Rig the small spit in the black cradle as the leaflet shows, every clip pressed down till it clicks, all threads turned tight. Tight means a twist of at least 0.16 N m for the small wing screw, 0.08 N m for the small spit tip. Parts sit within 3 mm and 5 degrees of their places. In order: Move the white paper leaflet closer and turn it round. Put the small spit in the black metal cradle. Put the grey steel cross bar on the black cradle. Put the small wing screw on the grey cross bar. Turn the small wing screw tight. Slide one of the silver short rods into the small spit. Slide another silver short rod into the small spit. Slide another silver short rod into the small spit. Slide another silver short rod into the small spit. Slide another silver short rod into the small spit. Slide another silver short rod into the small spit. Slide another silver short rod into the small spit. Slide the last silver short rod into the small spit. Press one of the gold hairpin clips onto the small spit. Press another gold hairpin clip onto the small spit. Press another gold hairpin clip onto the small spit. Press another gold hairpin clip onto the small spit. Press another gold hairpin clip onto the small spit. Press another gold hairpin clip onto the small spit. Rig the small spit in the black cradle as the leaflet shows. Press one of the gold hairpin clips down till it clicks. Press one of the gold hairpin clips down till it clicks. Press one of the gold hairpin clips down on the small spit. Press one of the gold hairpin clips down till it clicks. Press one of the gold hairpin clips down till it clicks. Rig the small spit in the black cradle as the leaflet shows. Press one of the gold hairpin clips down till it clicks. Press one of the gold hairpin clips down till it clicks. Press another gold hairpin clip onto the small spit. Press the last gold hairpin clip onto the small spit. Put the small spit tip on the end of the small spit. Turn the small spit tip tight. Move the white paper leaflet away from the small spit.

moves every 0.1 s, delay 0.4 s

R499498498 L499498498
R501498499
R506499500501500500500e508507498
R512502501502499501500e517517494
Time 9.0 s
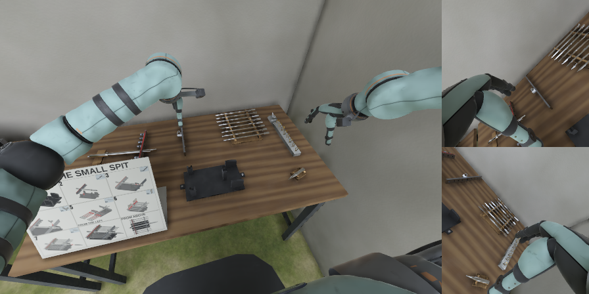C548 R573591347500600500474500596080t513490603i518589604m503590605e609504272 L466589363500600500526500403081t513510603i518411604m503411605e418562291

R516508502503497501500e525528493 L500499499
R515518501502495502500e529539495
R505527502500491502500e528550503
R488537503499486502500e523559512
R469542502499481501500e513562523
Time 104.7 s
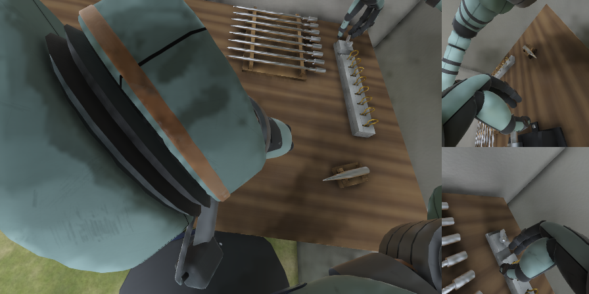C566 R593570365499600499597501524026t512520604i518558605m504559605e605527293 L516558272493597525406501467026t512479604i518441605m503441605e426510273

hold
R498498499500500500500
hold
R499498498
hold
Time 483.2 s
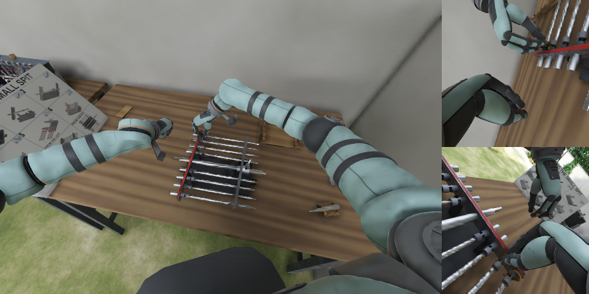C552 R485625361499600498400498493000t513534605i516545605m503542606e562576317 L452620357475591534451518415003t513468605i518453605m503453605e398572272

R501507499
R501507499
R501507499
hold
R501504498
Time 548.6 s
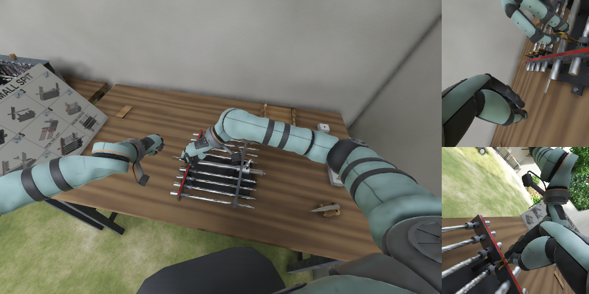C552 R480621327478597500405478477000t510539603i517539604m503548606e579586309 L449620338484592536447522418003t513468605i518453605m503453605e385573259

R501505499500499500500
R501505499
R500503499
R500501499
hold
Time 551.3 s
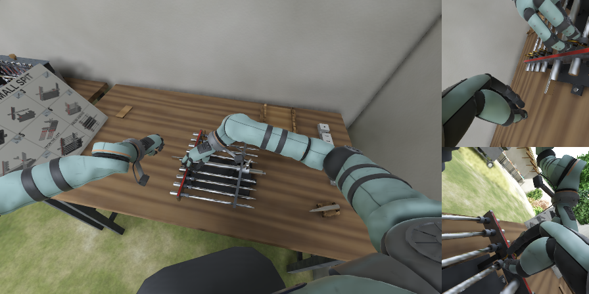C552 R481627327473596498409474467012t512527604i517548604m503555606e578590307 L449619338483592536447522418003t513468605i518453605m503453605e385573259

Ri500498500
Ri500495500
hold
hold
hold
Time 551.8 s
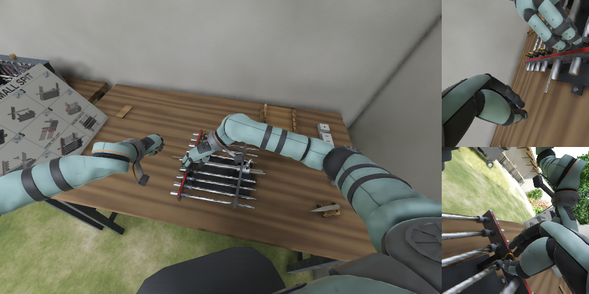C552 R481627327473596498409474467018t512526604i518560606m504553605e578590307 L449620338484592536447522418003t513468605i518453605m503453605e385573259

Ri500499500
hold
R500499499500502499500
R500498499500505497500
R499498499499509495500
R499498499499513493500
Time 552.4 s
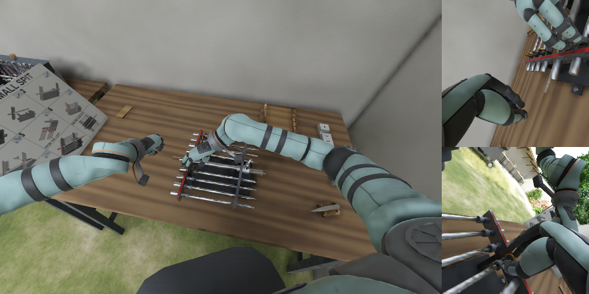C552 R481627327473596498409474467016t512525604i518554606m504553605e578590307 L449620338484592536447522418003t513468605i518453605m503453605e385573259

R498497499499516492500
R498497499499517492500
R498498499498517492500
R498498500498517491500
R498498500498514492500
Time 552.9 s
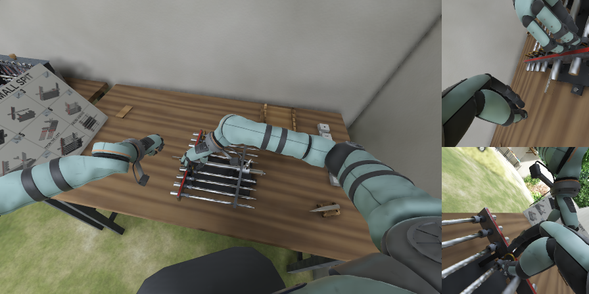C552 R480627327482598501403482483015t512525604i518554606m504553605e579588308 L449620338484592536447522418003t513468605i518453605m503453605e385573259

R498498499499510494500
R499498499500507496500
hold
hold
hold
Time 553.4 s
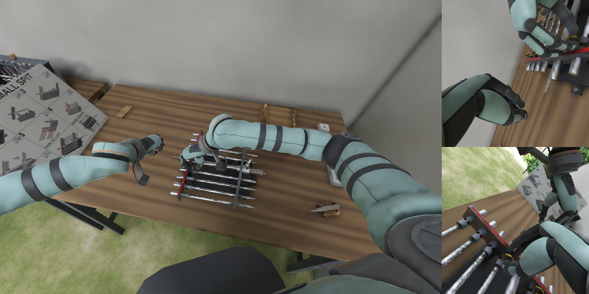C552 R479627327498600500401498513015t512525604i518554606m504553605e576584312 L449620338484592536447522418003t513468605i518453605m503453605e385573259

Rt500504501i500494500m500496501
hold
Rt500504500i500494499m500495500
Rt500506500i500493500m500494500
Rt500506500i500494500m500494500
Ri500495500m500495500
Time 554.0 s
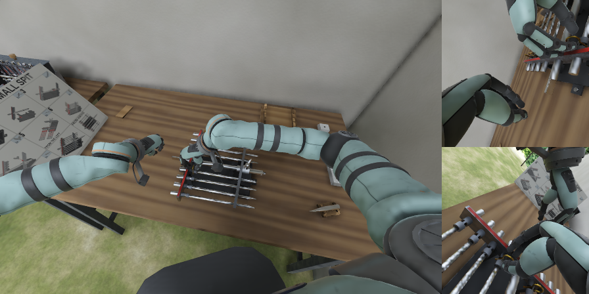C552 R479626327500600501401500517012t512526605i518551606m504552605e575583312 L449620338484592536447522418003t513468605i518453605m503453605e385573259

R501498499t500504499m500499499
R501497499t501509496i499493497m500498498
R500496499t502517493i498488495m500495497
R500495499t503521490i498485493m500493496
Rt503520491i499486494
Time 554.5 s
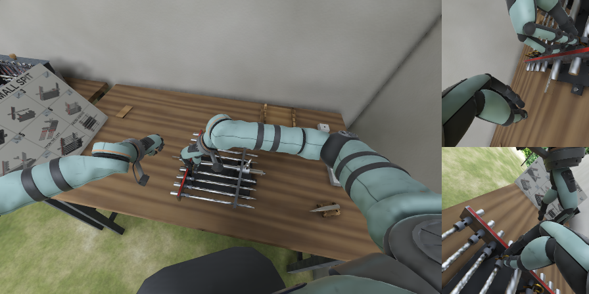C552 R479626327500600501401500517000t512532605i518544606m504545606e575583312 L449620338484592536447522418003t513468605i518453605m503453605e385573259

Rm500493497
R501498499
Ri502484493
hold
Rt503521491i501483492
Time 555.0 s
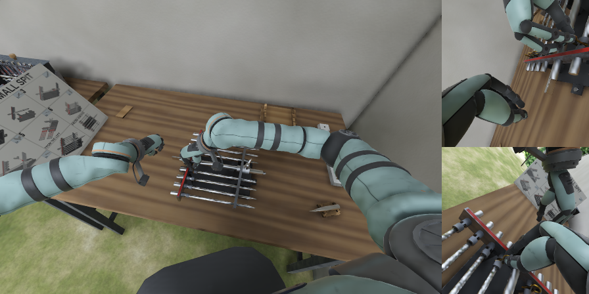C552 R479625327500600501401500517000t512534604i515544606m504545605e575582313 L449620338484592536447522418003t513468605i518453605m503453605e385573259

R500500498t503522490i499483492m501493496
R500501498499499500500t503523489
R500502498499498500500
R500504498
R500505499500499500500
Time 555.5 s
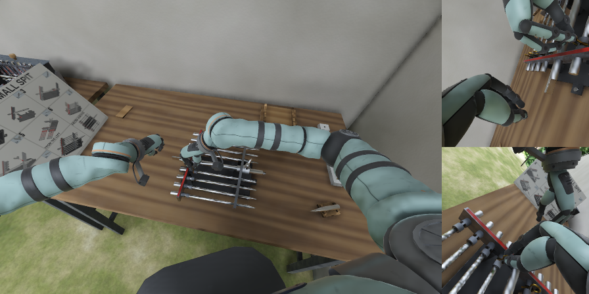C552 R479625327500600501401500517000t512533604i519543606m503544605e575582313 L449620338484592536447522418003t513468605i518453605m503453605e385573259

R500504499
R501506498
R501508499
R501510499
R501511499
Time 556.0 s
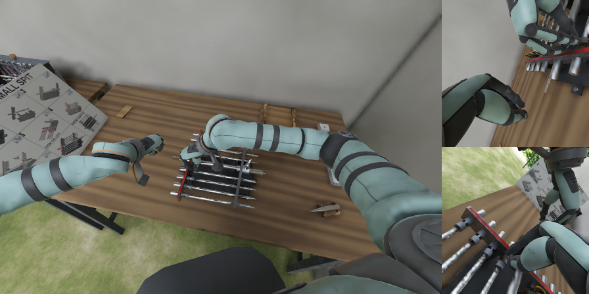C552 R479627327500600500401500515000t512534604i517543606m504544605e574583312 L449620338484592536447522418003t513468605i518453605m503453605e385573259

R501510499
R501508499
R501508500
hold
R501507499
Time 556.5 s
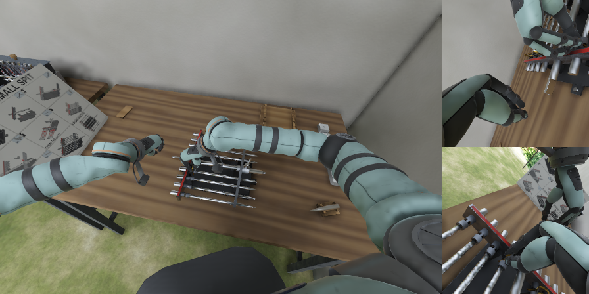C551 R479629327499600500401499515000t511534604i517543605m504544604e574584312 L449620339483592536447522418003t513468605i518453605m503453605e385573260

R501505499
R501501500
R501498500
R501497499
R501496499
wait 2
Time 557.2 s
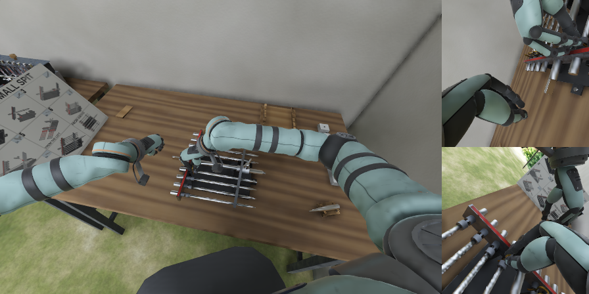C552 R479628327500600500401500515000t511534604i517543605m504544604e574584312 L449620339484592536447522418003t513468605i518453605m503453605e385573260

R501495499t503521491i499485493
R501493499t503517493i499487494m500494497
R501492499t502514495i499489496m500495498
R501491499t502512496i499491496
Rt502511496i498492497m500496498
Rt501510497
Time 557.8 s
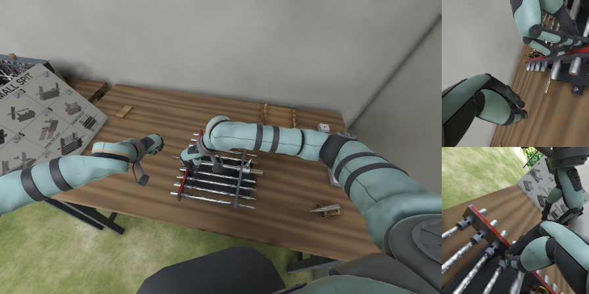C552 R479628327500600500401500515000t511534604i517543606m504544605e575584312 L449619338484592536447522418003t513468605i518453605m503453605e385573259

Rt501509497i500493498
Ri500494498m500497498
Rt501507498i500496499m500498499 L501498497
Rt500502499i499498499m500499499 L500497489500498498500
Rt500499500i499500500m500501500 L499496482499497497500
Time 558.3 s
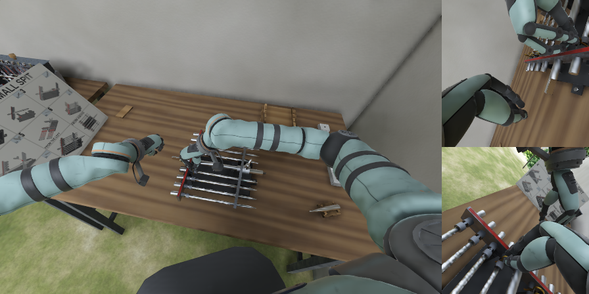C552 R479626327500600500401500515000t512532605i517543606m504544605e575583312 L449619338484592536447522418003t513468605i518453605m503453605e385573259

Rt500498500i499501500m500501500e500482509 L500496486499498498500
R501498499t500498500i499502501m500502500e499460517 L501498494
R501499499t500498500i500503500m500503500e496452518
Rt500495500i500508500m500506500e490450516
Rt501495500i500510499m500506500e487451513
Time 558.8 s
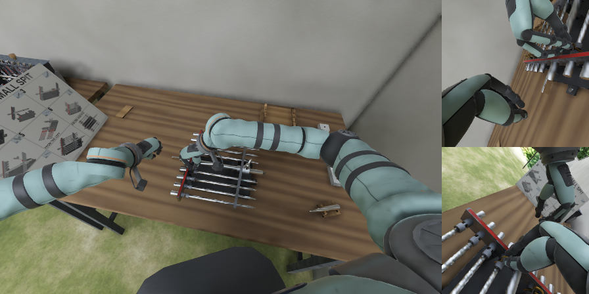C552 R479626327500600500401500515001t511531605i517544606m503546605e575582313 L449619333485593535450523417003t513468605i518453605m503453605e384573257

Rt501497500i501508500m500504500e483453509
R500498499i501504500e479455506
Ri501500500e474457504
Re473461501 Le500498502
Re474466498
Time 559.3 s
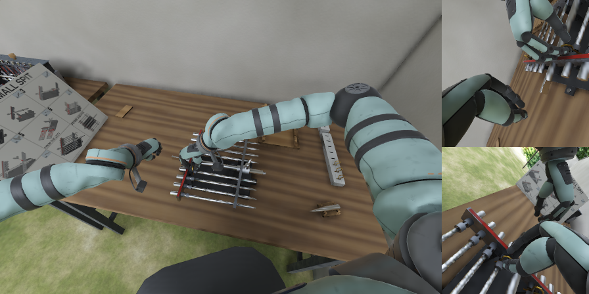C552 R479626327500600500401500515012t512526605i517551605m503552605e571557321 L449619333485593534450523416003t513468605i518453605m503453605e383573256

R501498499e476473497
R501498498e480481497 L501499494500499500500
R501495498e488486497 L500496485499497498500
R503490499 L500495482499497498500
R507485498500498500500 L501497489
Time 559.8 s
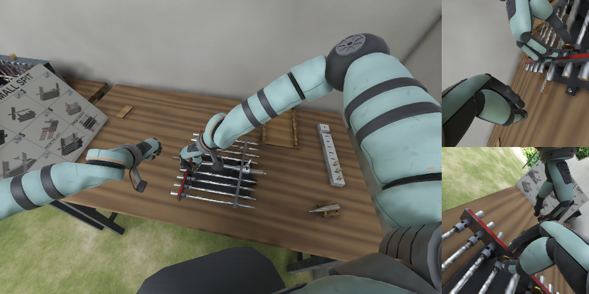C552 R479626327500600500401500515014t512526605i518553605m503552605e559536322 L449619333485593534450523417003t513468605i518453605m503453605e383573256

R514481499500496500500
R523479503500493500500
R534482504500489500500
R543486504500487500500
R548492505500485500500e513484491
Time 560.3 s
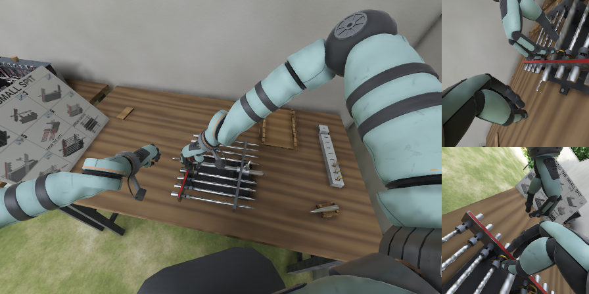C551 R481622328500600500401500512014t512526605i518553605m503552605e555528321 L448619328486593533453523415003t513468605i518453605m503453605e382574254

R551496505500483500500e529498496
R552499505500483499500e539507498
R552499506500483499500e540509497
R553501505499483499500e536511496
R552500505500483499500e535512494
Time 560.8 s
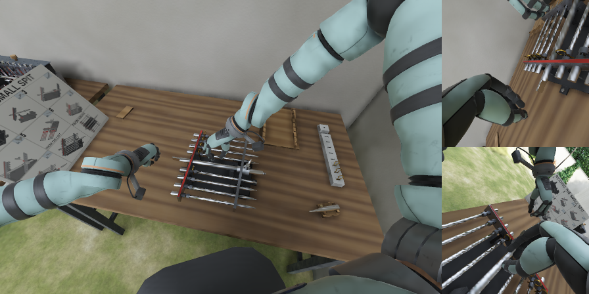C552 R502614330499600500401499489014t512526605i518553605m503553605e559510315 L449618328486593533453523415003t513468605i518453605m503453605e382573254

R551499505500483499500e535515493
R552499506500483499500e534517492
R552500506500483499500e531518491
R551500506500483499500e528520491
R551500506500483499500e523519492
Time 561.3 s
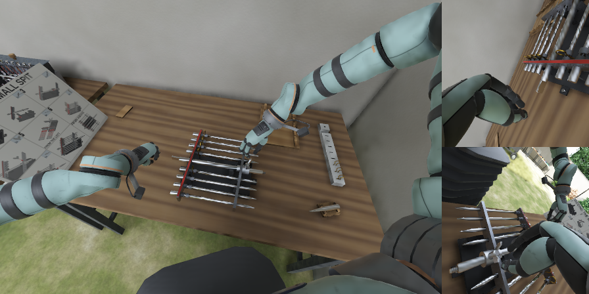C552 R530614333498600500409499458014t512526605i518553605m503553605e581514312 L448618328486593533453523415003t513468605i518453605m503453605e381573253

R552499506500483499500e520518492
R551499506500483499500e515516494
R551499506501483499500e509512497
R551499506501482500500e507512498
R551500505500482500500e504512500
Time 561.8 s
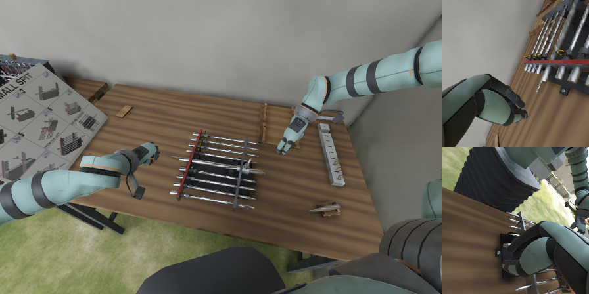C552 R559614337499600499427499431014t512526605i518553605m503553605e598524306 L448618328486593533453523415003t513468605i518453605m503453605e381573253

R551500505500482499500e501512503
R550500506500482499500e500513503
R548502506501484499500e499513504
R542507505501486499500e497516506 Le500500500
R535515503500488499500e495522508
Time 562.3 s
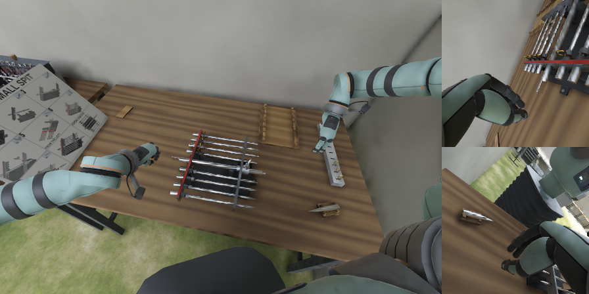C552 R587615341499600500454499411014t512526605i518553605m503553605e604531304 L448618328486593533453523415003t513468605i518453605m503453605e381573253

R527523502500492499500
R520528501501494499500
R514528501501496499500
R510523500
R506515499501499500500
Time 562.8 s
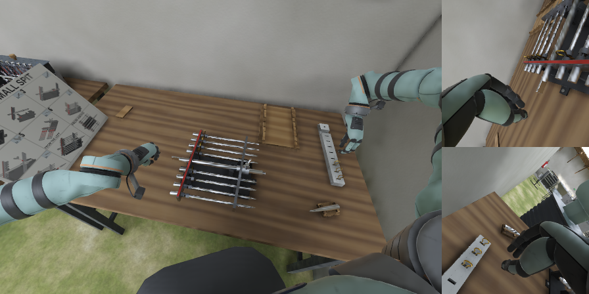C552 R610620344499600499478499402014t512526605i518553605m503553605e604539306 L448618328486593533453523415003t513468605i518453605m503453605e381573253

R503508499
hold
hold
hold
hold
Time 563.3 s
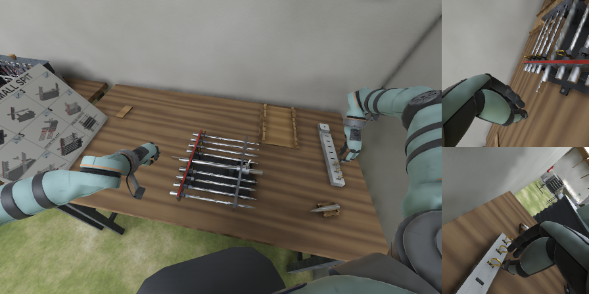C552 R616633345499600500483499402014t512526605i518553605m503553605e600552309 L448618328486593533453523415003t513468605i518453605m503453605e381573253

hold
R498498498
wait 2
R499501498500499499500
R500505499
R500509499
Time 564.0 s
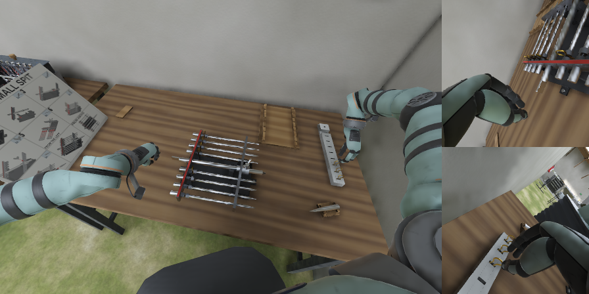C552 R616633345499600500483500401014t512526605i518553605m503553605e600553309 L448618328486593533453523415003t513468605i518453605m503453605e381573253

R499512499
R500510499
R499506498
R499502498
hold
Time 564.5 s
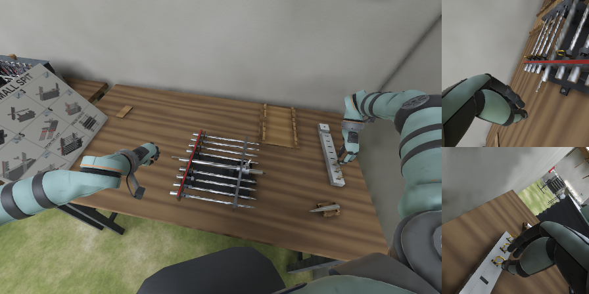C552 R617636345500600500484500401014t512526605i518553605m503553605e599555310 L448618328486593533453523415003t513468605i518453605m503453605e381573253

hold
Rt500504500i500497500m500497500
Rt500506500i500494500m500495500
Rt500506500m500495500
Rt500506500i500494500m500495500
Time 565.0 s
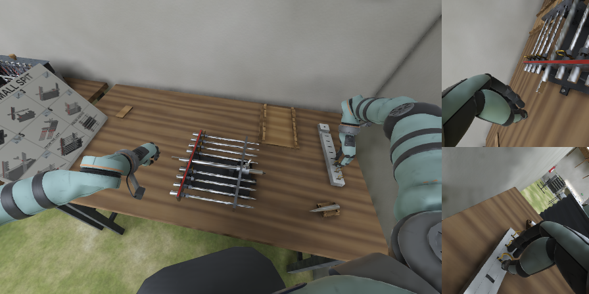C552 R617640345500600500484500401014t512526605i518553605m503553605e597559310 L448618328486593533453523415003t513468605i518453605m503453605e381573253

Rt500506500i500494500m500495500
Rt500505500i500494500m500495500
Rt501504499i500497499m500499500
Rt501508497i499496498m500499499
Rt501511495i499495497m500499498
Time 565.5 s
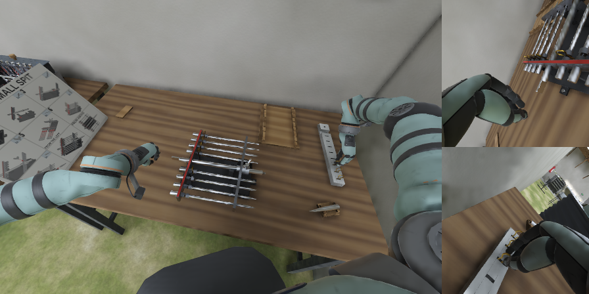C552 R617640345500600500484500401002t512532605i518547606m503547605e597559310 L448618328486593533453523415003t513468605i518453605m503453605e381573253

Rm500498498
Rt501511496i499492497m500495498
Rt501510497
hold
hold
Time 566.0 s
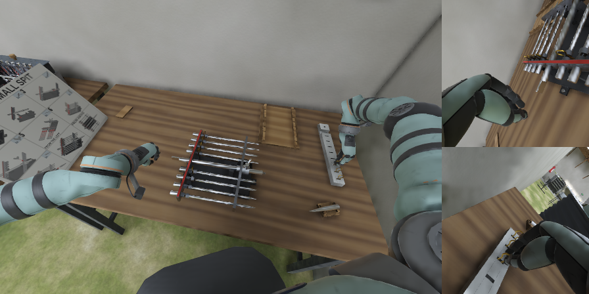C552 R617640345500600500484500401000t512534605i518545606m503546605e597559310 L448618328486593533453523415003t513468605i518453605m503453605e381573253

R499496498
R499494498
R499488499
R499482499
R497473498
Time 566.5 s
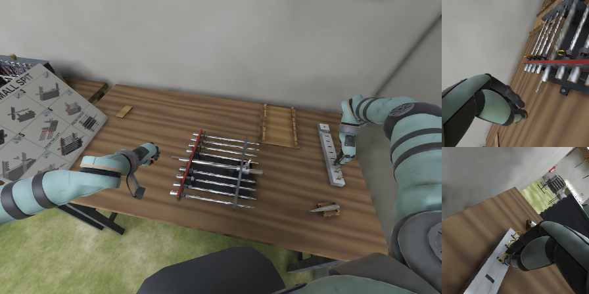C552 R617640345500600500484500401000t512534605i517545606m503545605e597559310 L448618328486593533453523415003t513468605i518453605m503453605e381573253

R494465497500501500500
R491458496500503500500
R488454496500504500500
R484455496499505500500
R480458495499506500500
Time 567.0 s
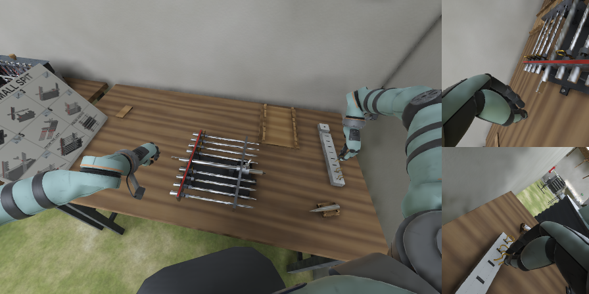C552 R616630345500600500484500401000t512534605i517545606m503545605e600552309 L448618328486593533453523415003t513468605i518453605m503453605e381573253

R473468494500508500500
R465478493500511501500
R457488491499514501500
R452496490499516500500
R450499490500516500500e501497498
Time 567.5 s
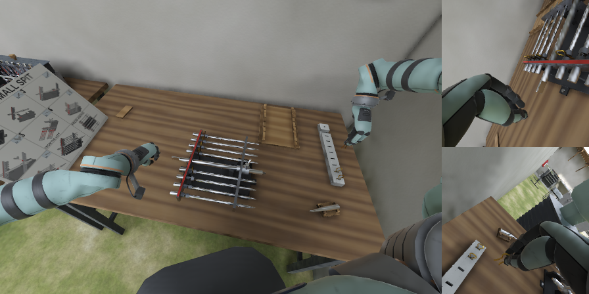C552 R607608343501600500474501403000t512534605i517545606m503545605e606534303 L448618328486593533453523415003t513468605i518453605m503453605e381573253

R449499490500517501500e500497499
R449499490500517501500
R449498490500517501500
R450499489500517501500
R449499489500517501500
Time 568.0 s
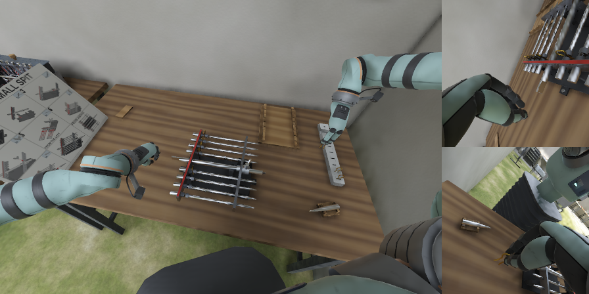C552 R583604339502600500449501414000t512534605i517544606m503545605e609529298 L448618328486593533453523415003t513468605i518453605m503453605e381573253

R449500490500517501500
R449500490500517501500e492499508
R449499490500517501500e488498511
R449499490500517501500e487499512
R449500490501518501500e485499513
